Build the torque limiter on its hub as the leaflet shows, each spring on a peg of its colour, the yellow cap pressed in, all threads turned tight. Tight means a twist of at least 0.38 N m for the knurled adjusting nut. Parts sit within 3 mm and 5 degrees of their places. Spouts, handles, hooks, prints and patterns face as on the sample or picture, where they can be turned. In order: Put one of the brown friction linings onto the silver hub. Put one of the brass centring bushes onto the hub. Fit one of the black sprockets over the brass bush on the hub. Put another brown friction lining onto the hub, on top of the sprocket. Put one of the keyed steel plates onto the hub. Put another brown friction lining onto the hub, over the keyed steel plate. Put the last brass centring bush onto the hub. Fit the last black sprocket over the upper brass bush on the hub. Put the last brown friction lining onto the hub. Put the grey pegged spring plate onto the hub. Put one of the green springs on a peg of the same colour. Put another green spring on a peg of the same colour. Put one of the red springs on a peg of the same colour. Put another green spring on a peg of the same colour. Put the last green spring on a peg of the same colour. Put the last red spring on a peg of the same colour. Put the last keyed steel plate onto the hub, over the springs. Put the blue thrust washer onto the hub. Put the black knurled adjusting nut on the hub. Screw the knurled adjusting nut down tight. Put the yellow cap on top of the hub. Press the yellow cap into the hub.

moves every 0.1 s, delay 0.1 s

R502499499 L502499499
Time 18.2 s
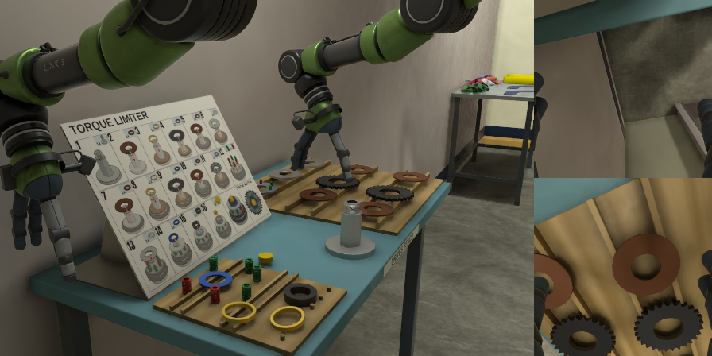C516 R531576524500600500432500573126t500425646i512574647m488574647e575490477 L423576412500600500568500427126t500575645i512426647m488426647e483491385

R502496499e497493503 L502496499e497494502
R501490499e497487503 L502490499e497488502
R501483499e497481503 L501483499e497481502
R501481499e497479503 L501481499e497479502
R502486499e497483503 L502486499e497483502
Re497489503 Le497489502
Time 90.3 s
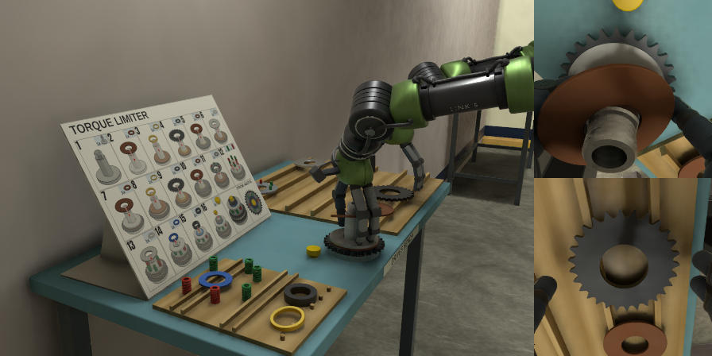C516 R573585535500600500585500447116t500433645i512566647m488566646e670504532 L540588468505600500469501595071t500545646i512457646m488457646e615503415

hold
hold
hold
Li500498501
Lt500501500i500497501m500498500
L501500499t500510500i500487501m500490501
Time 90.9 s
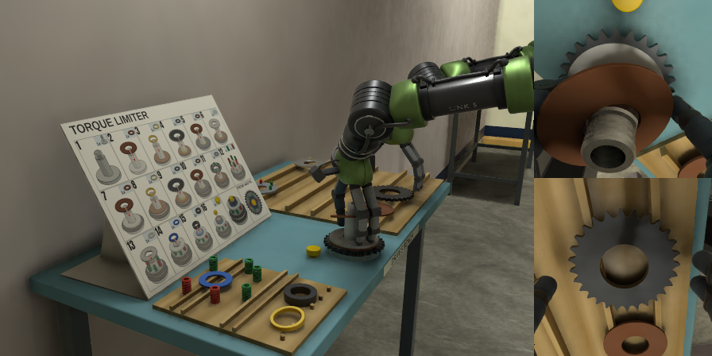C516 R573585535500600500585500447116t500433645i512566647m488566646e670504532 L540588468505600500469501595072t500545646i512457647m488456646e615503415

L501499499t500513500i500481500m500487500
Li500480499m500489500
L500498499i500493499
Li500502500
L500498498i500505500
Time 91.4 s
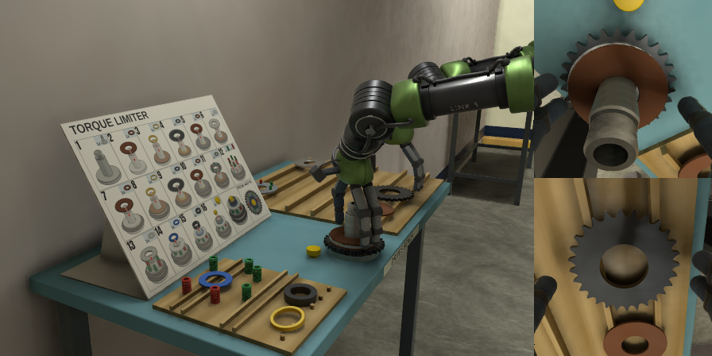C516 R573585535500600500585500447116t500433645i512566647m488566646e670504532 L540588467505600501469501595099t500558646i512438647m488444647e615503415

L501498498497500500500
L501497499494500500500
L501494500489500500500
L500490501486501501500
L500488501484501501500
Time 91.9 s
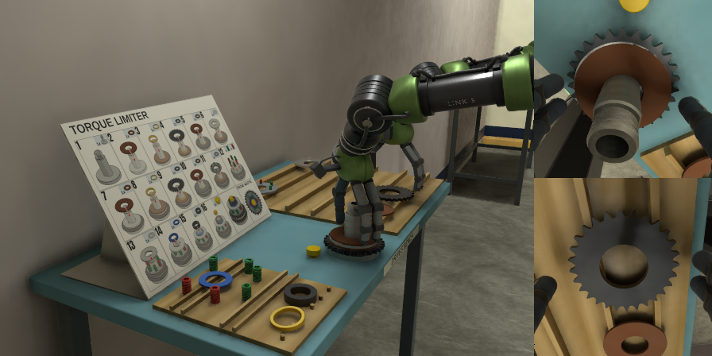C516 R573585535500600500585500447116t500433645i512566647m488566646e670504532 L540586467505599491469510595098t500558646i512443647m488443647e613503412

L500486501483501502500
L499487501484500502500
L500489502486500501500
L500493501490500501500
L500496501
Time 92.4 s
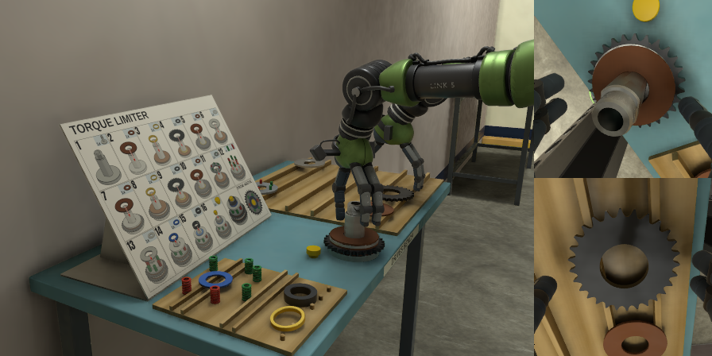C516 R573585535500600500585500447116t500433645i512566647m488566646e670504532 L540581467502596471469528591098t500558646i512443647m488443647e606505408

hold
hold
hold
L499499499500499500500
L496498498500499499500
L491497497500498499500
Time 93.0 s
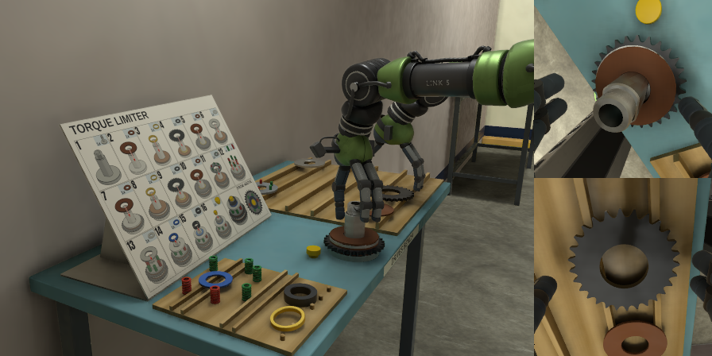C516 R573585535500600500585500447116t500433645i512566647m488566646e670504532 L540581467502595468469531590098t500558646i512443647m488443647e603505408

L486495495501498499500
L481494492501497499500
L476493489502496499500
L472493484502495498500
L468493480503494498500
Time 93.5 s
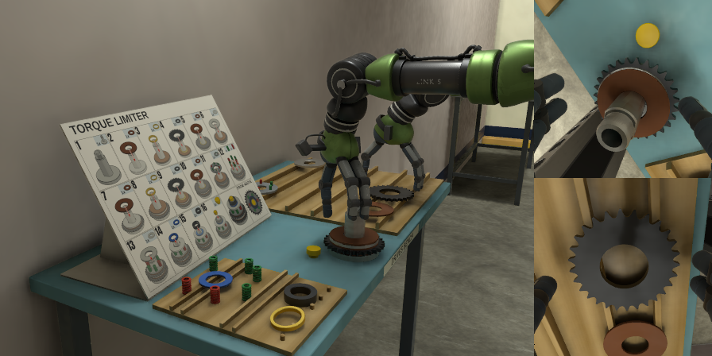C516 R573585535500600500585500447116t500433645i512566647m488566646e670504532 L532578464506595470465530589098t500558646i512443647m488443647e604507415

L465494475503494497500
L463495469504494497500
L463496463504494497500
L464497457505494497500
L467500452505495498500
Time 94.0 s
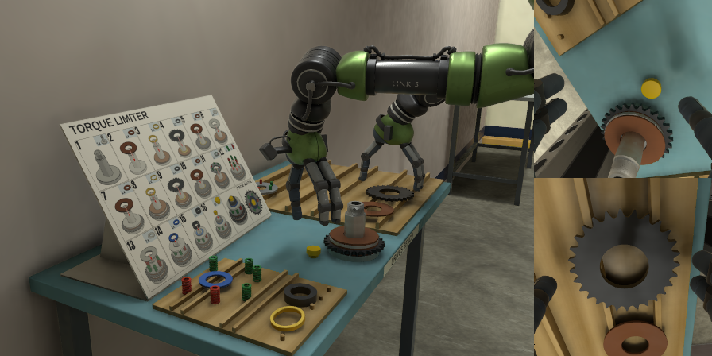C516 R573585535500600500585500447116t500433645i512566647m488566646e670504532 L518576453512596476459527587098t500558646i512443647m488443647e601509425

L470502448506495498500
L475505444507495498500
L479506442508495498500
L485508442509495498500
L490508443509495499500
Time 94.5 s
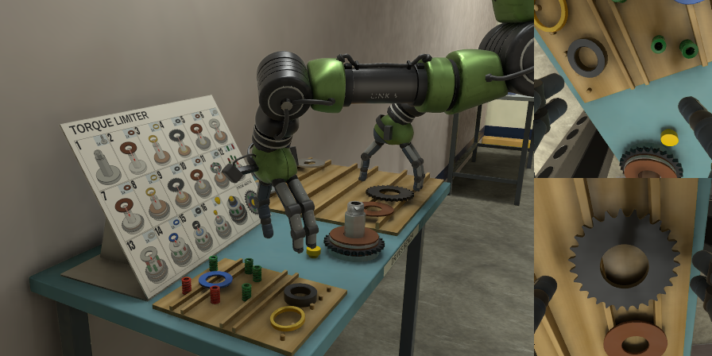C516 R573585535500600500585500447116t500433645i512566647m488566646e670504532 L506578429517598489453518586098t500558646i512443647m488443647e589511433

L495509446509495500500
L499509449509495501500
L502509455509496501500
L504509460508496501500
L505508467507497501500
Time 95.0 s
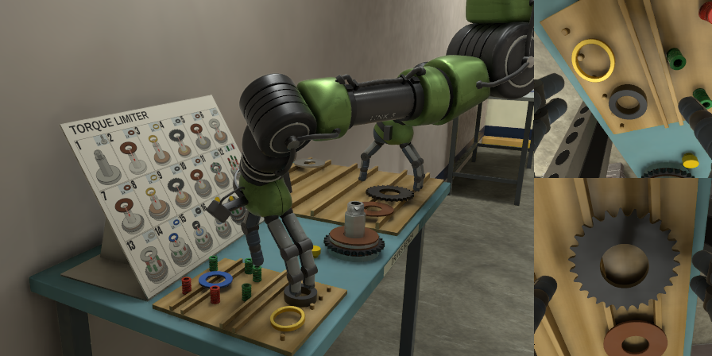C516 R573585535500600500585500447116t500433645i512566647m488566646e670504532 L504582411518598502448507585098t500558646i512443647m488443647e581511432

L505506473506497501500
L504504481504498501500
L504503488503499501500
L503501494
hold
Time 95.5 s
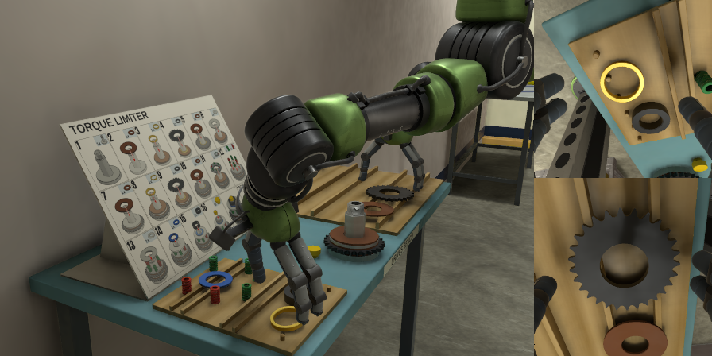C516 R573585535500600500585500447116t500433645i512566647m488566646e670504532 L505585402516598511445500584098t500558646i512443647m488443647e575511429

hold
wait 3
Lt500501500i500499500m500499500
Lt500505501i500495501m500495501
Lt500511501i500489501m500489501
Lt500513500i500487500m500485500
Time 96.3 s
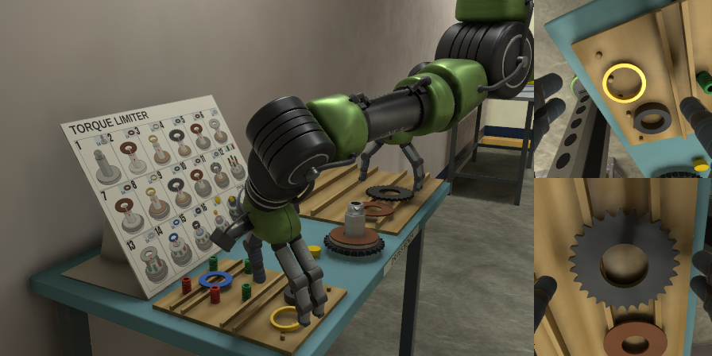C516 R573585535500600500585500447116t500433645i512566647m488566646e670504532 L505584401516598511445500584108t500563646i512438647m488438647e575511429

Lt500512499i500488499m500488499
Li500493499
hold
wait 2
L501501500t500491500i500509500m500509500
Lt500488500i500513500m500512500
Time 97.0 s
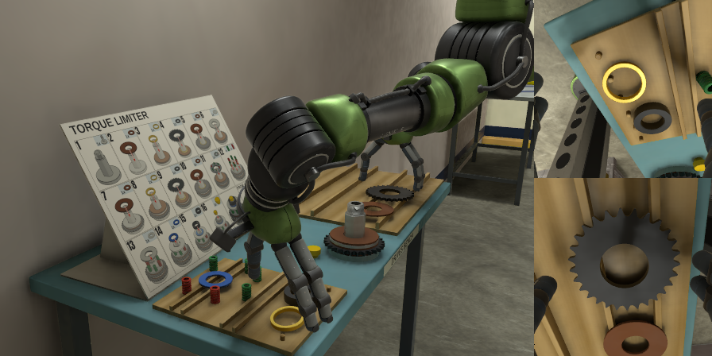C516 R573585535500600500585500447116t500433645i512566647m488566646e670504532 L505585401516598511445500584126t500575645i512426646m488427647e575511429

L501502500t500488500i500512500m500512500
L501502500t500489500i500511500m500511500
L501502500t500489500i500512500m500511500
L501502500t500489500i500512500m500511500
L501502501t500489500i500511500m500511500
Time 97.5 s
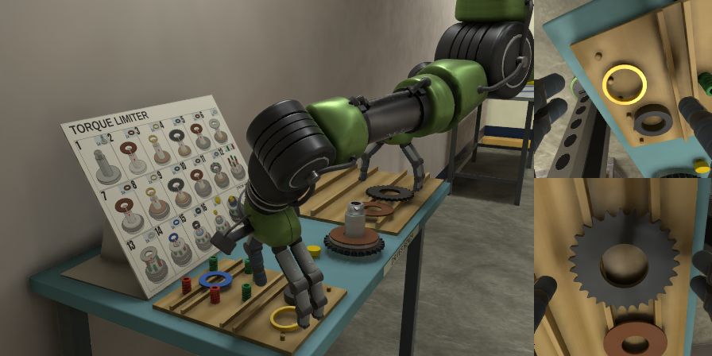C516 R573585535500600500585500447116t500433645i512566647m488566646e670504532 L506586401516598511445500584093t500556646i512446647m488446647e575511429

L501502501t500489498i500512496m500511497
L501502501t500489493i500512491m500511492
L501502500t500488488i500513487m500512487
L501502500t500488486i500511488m500512487
L501502500t500495497i500500499m500501500
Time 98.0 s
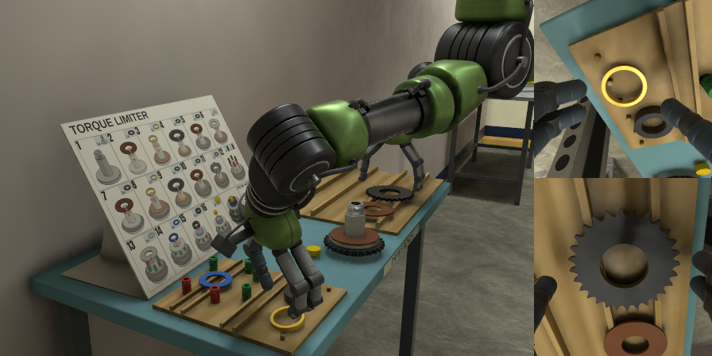C516 R573585535500600500585500447116t500433645i512566647m488566646e670504532 L506587402516598511445500584053t500536635i512467635m488466635e575511429

L501502501t500496499i500502499m500502500
L501502501t500498498i500499499m500500499
L501502501t500498497i500502497
L501502501t500496497i500503498m500503497
L501502500t500500497i500502497m500501496
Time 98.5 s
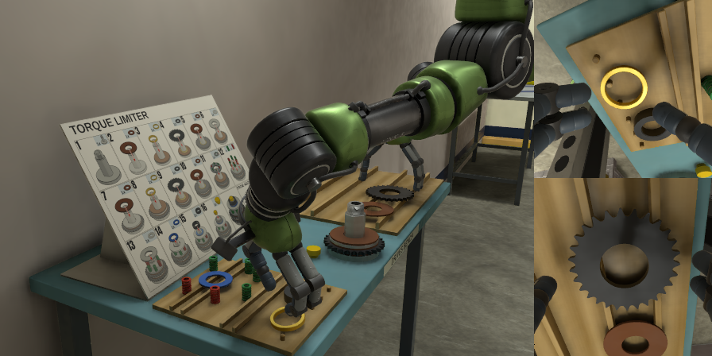C516 R573585535500600500585500447116t500433645i512566647m488566646e670504532 L506588402516598511445500584047t500532632i512468633m488468633e575511429

L501502500t500501500i500500499m500499500
L501502500t500499499i500501499m500501500
L501502500t500500499m500501499
L501502501i500501499
L501502501t500500499
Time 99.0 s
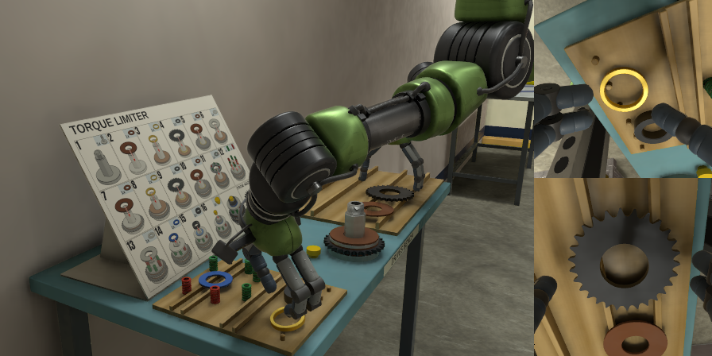C516 R573585535500600500585500447116t500433645i512566647m488566646e670504532 L506589402516598511445500584044t500531630i512470631m488469632e575511428

L501502501
L501502501
L501502500
L501503500
L502506501
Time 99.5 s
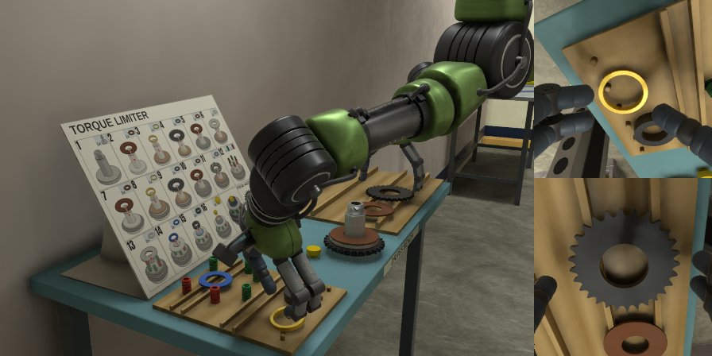C516 R573585535500600500585500447116t500433645i512566647m488566646e670504532 L506590402516598511445500584044t500531630i512470630m488470630e575511428

L503509501
L503512502
L503513502
L503512502
L502509501
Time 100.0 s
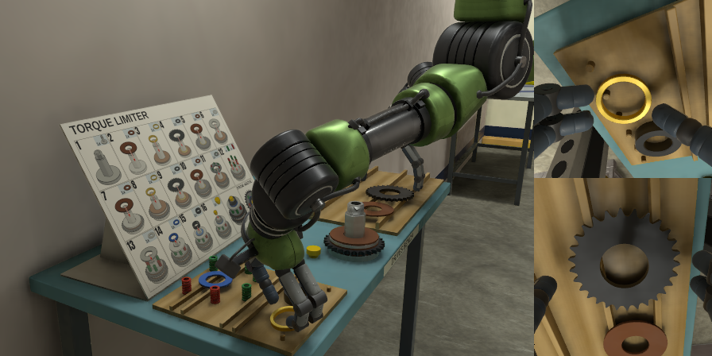C516 R573585535500600500585500447116t500433645i512566647m488566646e670504532 L507595403516598511445500584044t500531630i512470630m488470630e574511428

hold
L501502500
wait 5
L501499501
hold
hold
hold
L501500500t500496500i500504500m500504500
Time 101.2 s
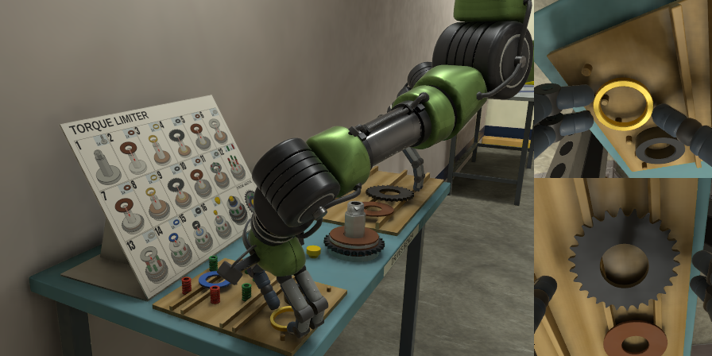C516 R573585535500600500585500447116t500433645i512566647m488566646e670504532 L507596403516598511445500584044t500531630i512470630m488470630e574511428

Lt500488500i500512500m500512500
L501501500t500488500
Lt500499500i500501500m500505500
L501501501t500498497i500501498m500501498
Lt500496496i500502497m500502497
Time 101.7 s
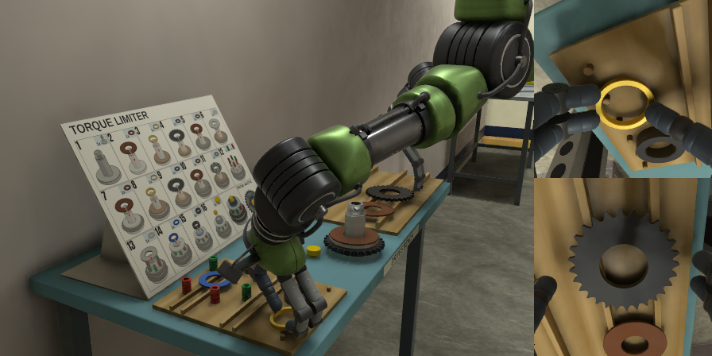C516 R573585535500600500585500447116t500433645i512566647m488566646e670504532 L507596403516598511445500584034t500526630i512475631m488475632e574511428

L500500501t500493497i500505498m500505498
L500498500t500493498m500506498
L500496500t500493498i500507499
L500494500t500492497i500507498m500507497
L499490499i500508498
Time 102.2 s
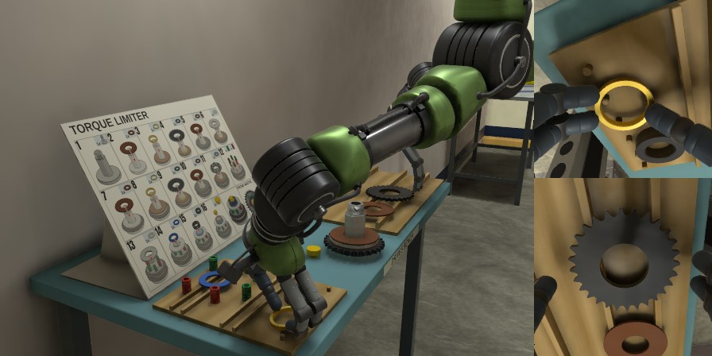C516 R573585535500600500585500447116t500433645i512566647m488566646e670504532 L507595403516598511445500584034t500526629i512474631m488474631e575511428

L499485501
L498480509500501501500t500490496i500508497m500508497
L497477521499502502500
L496476536499503503500
L496477550499503503500
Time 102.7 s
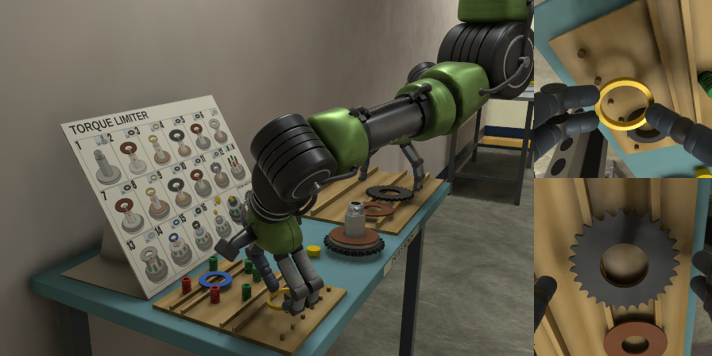C516 R572585535500600500585500447116t500433645i512566647m488566646e670504532 L506589406515598510446500584034t500526629i512474631m488474631e577511430

L497477561499503503500
L497477569498504504500
L497477573498504504500
L498477574498504505500
L505478574499504505500
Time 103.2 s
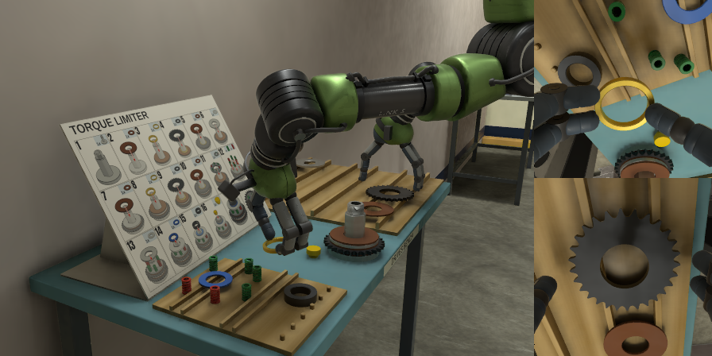C516 R573585535500600500585500447116t500433645i512566647m488566646e670504532 L505579435510599505451500587034t500526629i512474631m488474631e591511434

L515480571499504505500
L533485562499504504500
L550490550499504504500
L561495537499504504500
L564498527499504504500
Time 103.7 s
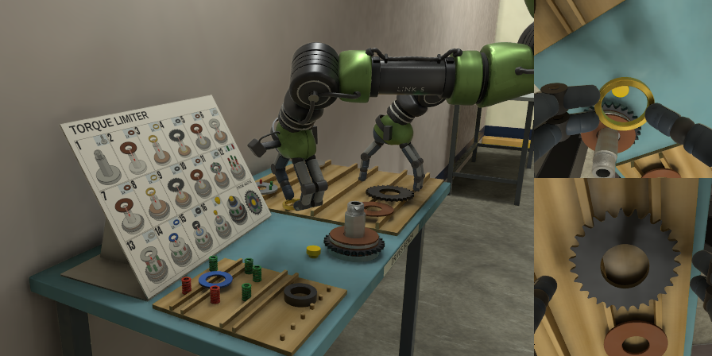C516 R572585535500600500585500447116t500433645i512566647m488566646e670504532 L518573460504600502457500590034t500526629i512474631m488474631e608507427

L558500519499503503500
L550501514499503503500
L539501511499502502500
L528500508
L517500505
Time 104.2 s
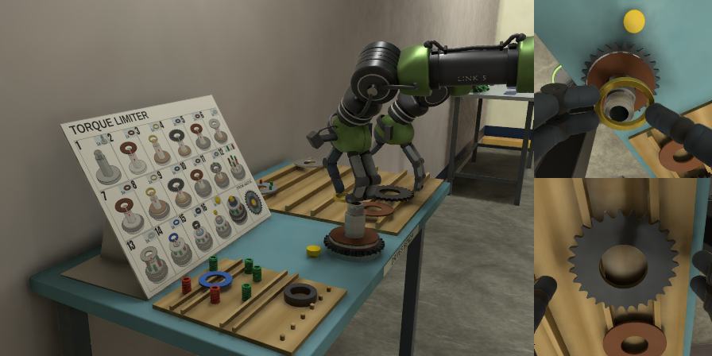C516 R573585535500600500585500447116t500433645i512566647m488566646e670504532 L537573465500600500460500592034t500526629i512474631m488474631e620500414

hold
hold
hold
hold
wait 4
L499500500
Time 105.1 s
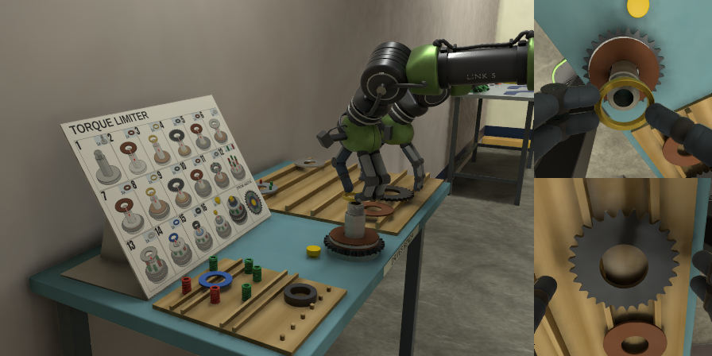C516 R573585535500600500585500447116t500433645i512566647m488566646e670504532 L540573466500600500460500592034t500526629i512474631m488474631e621499410

hold
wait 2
R500504500 L501504499501500501500
R500509500 L502507498502500502500
R500513500 L502510498
R500515500 L501511499
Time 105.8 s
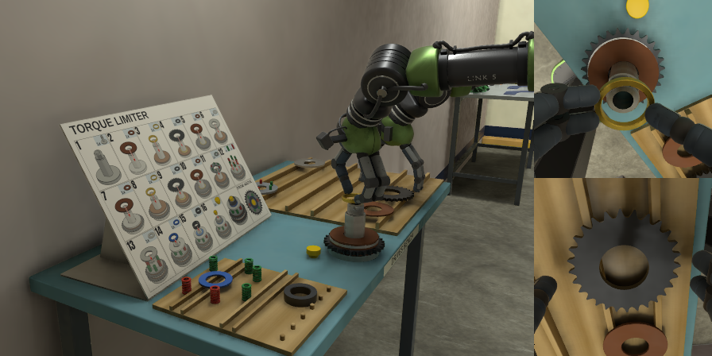C516 R573586535500600500585500447116t500433645i512566647m488566646e669504532 L540574466499600501460498592034t500526629i512474631m488474631e622498410

R500514500 L500512499
R500512500 L500511500
L500510500
R500504500 L500509500
L500508500
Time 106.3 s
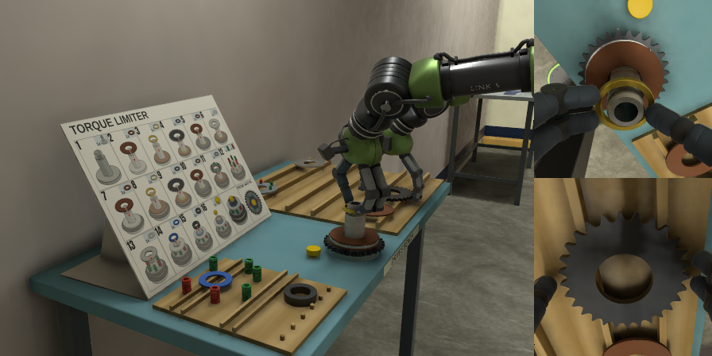C516 R573591535500600500585500447116t500433645i512566647m488566646e668504532 L541579466499600502460498592034t500526629i512474631m488474631e622499411

L500509500
L500512500
L500516500
L500519500
L500519500
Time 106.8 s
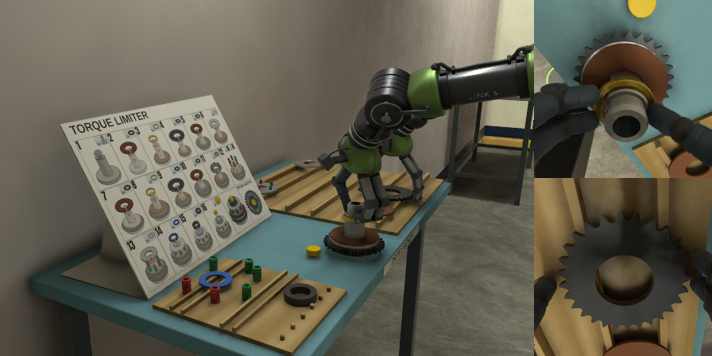C516 R573592535500600500585500447116t500433645i512566647m488566646e668504532 L540584466499600502460498592034t500526629i512474631m488474631e620500412

L500516500
L500512499
L500507499
hold
L500501500
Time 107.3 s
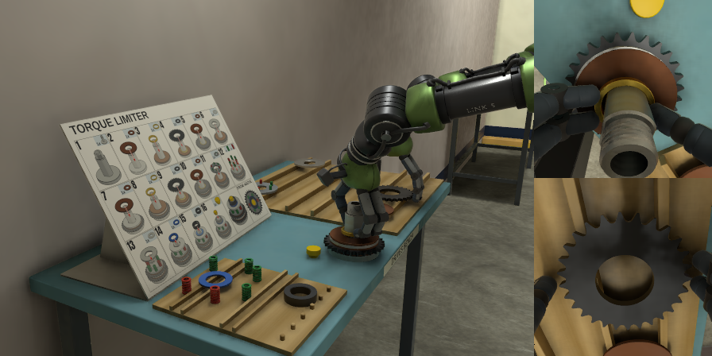C516 R573592535500600500585500447116t500433645i512566647m488566646e668504532 L541590466499600502460498592034t500526630i512475631m488474631e619501412

hold
hold
Rt500505500i500496500m500495500 L500500500t500493497i500506497m500506498
R500501500t500512500i500489500m500488500 L500501500t500497499i500502499m500502499
Rt500505501i500497501m500496501 Lt500501500i500499500m500499500
Rt500502500i500498500m500499500 L500500500t500502500i500498500m500498500
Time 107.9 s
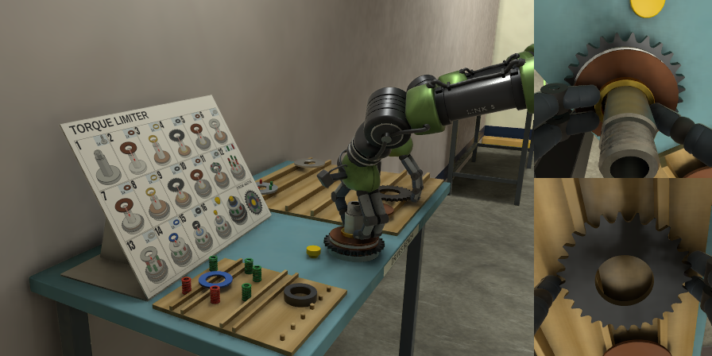C516 R573592535500600500585500447105t500439645i512560647m488561646e668505532 L540590466499600502460498592034t500526630i512474631m488474631e619501412

Rt500506501i500497500m500495501 L500497500t500504500i500496500m500496500
Rt500513501i500490501m500488501 L500495499t500504500i500496500m500496500
R500499500t500518502i500486502m500484502 L499495499500501500500
L497496499499502501500t500502500
Rt500518501i500486501m500484501 L493496499498503503500
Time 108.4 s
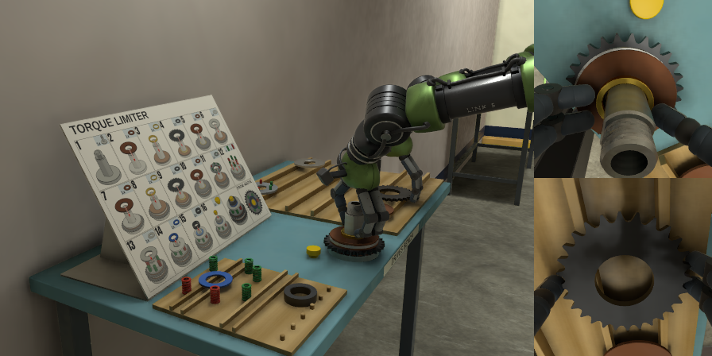C516 R573592535500600500585500447102t500440646i512560647m488560646e667505532 L540589465498600502461498592043t500530630i512470631m488470631e619501413

Ri500486501 L488495498497504505500
L483493496496506507500
R500499499 L479491495495507508500
L474489494494509510500
L469487493493511512500
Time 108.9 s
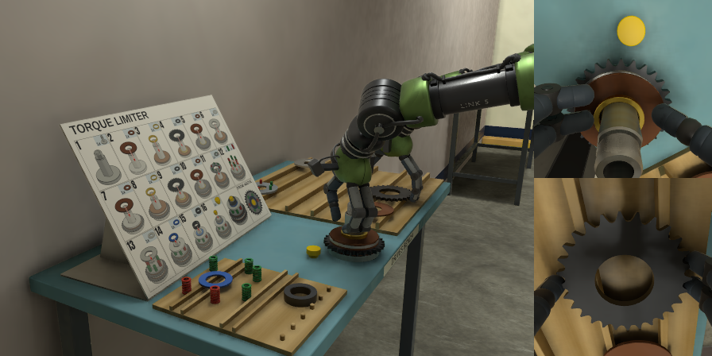C516 R573592535500600500585500447102t500441645i512560647m488560646e667505532 L534586464490599498468499595044t500531630i512470631m488470631e618501414

L464485491491512514500
L460482490490513515500
L456479489488515516500
L453477488486516517500
L450475487484517518500
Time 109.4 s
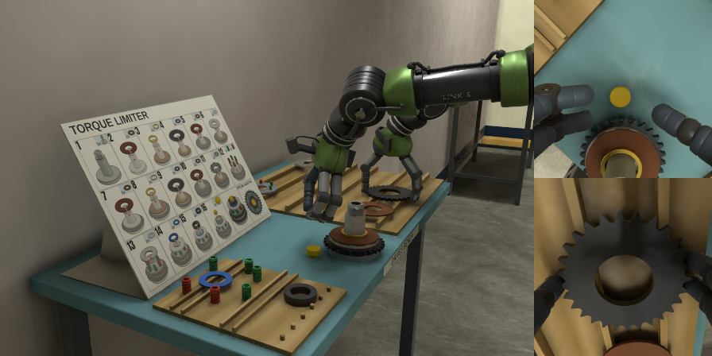C516 R573592535500600500585500447102t500441645i512560647m488560646e667505532 L515578460466593488487508599044t500531630i512470631m488470631e614504418

L447474486483518518500
L445472485481519518500
L443470484479519517500
L443469483478520517500
L442469483476521516500
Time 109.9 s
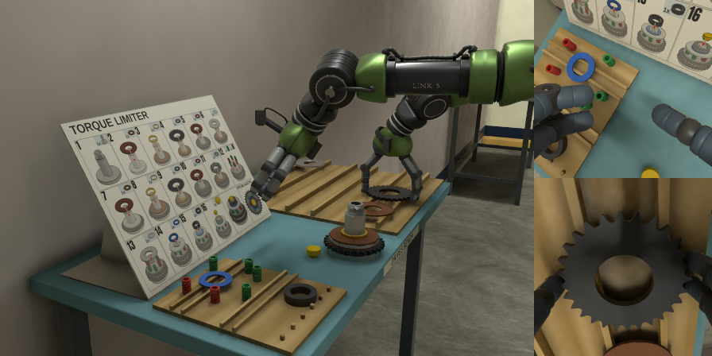C516 R573592535500600500585500447102t500441645i512560647m488560646e667505532 L494568455442578479506531595044t500531630i512470631m488470631e608507423

L443470482475521515500
L444471481473522513500
L446473480472522511500
L447475480471522509500
L449479479470522506500
